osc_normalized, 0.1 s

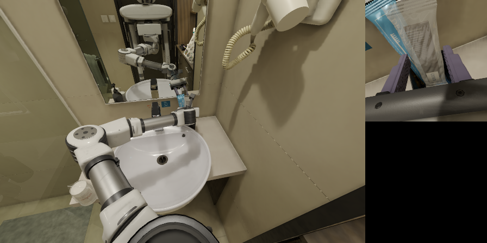R 883 -148 170, 86 -18 -48, -19 -98 3, 51. Base. Camera 253 -13 649, 74 -12 -67, -16 -99 0

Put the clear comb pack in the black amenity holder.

[0.003, 0.002, -0.040, 0.001, 0.007, -0.001, 0.14, 0.000, 0.000, 0.000]
